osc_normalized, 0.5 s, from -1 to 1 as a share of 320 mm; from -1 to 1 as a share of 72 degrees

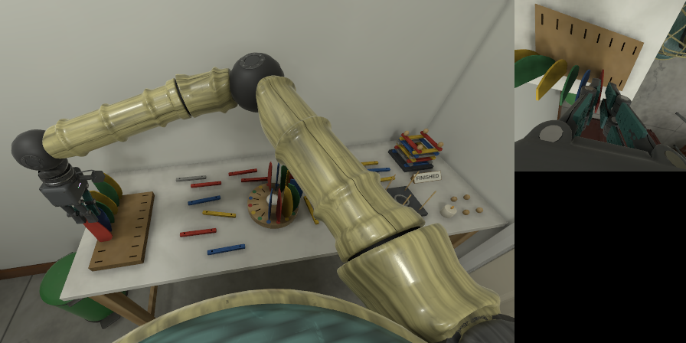R 604 346 167, -3 8 -100, -99 10 4, 12. Base. Camera 128 -21 729, 66 -18 -73, -26 -97 0

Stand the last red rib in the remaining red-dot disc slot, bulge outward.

[-0.001, 0.000, -0.009, 0.000, 0.000, 0.000, 1.00, 0.000, 0.000, 0.000]
